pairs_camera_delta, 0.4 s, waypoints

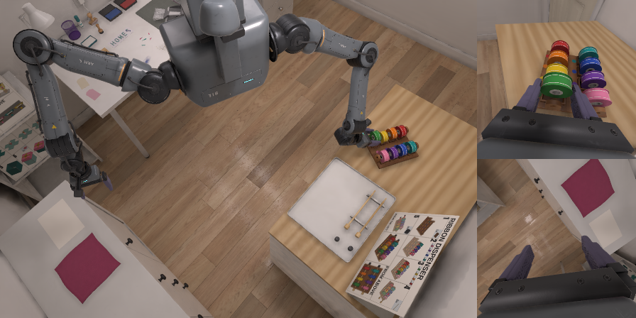R -544 120 1247, 4 57 82, -94 29 -16, 94. L 641 -103 1543, 85 -1 53, 29 85 -44, 57. Base. Camera 1472, -9 -43 -90

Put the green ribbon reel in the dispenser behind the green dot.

R: position x=+0 y=+0 z=+0 | L: position x=+3 y=+11 z=+23 rotation rx=+0.0 ry=+0.2 rz=+0.4 grip=+15 | base forward=+0 left=+0 turn_left=+0.0
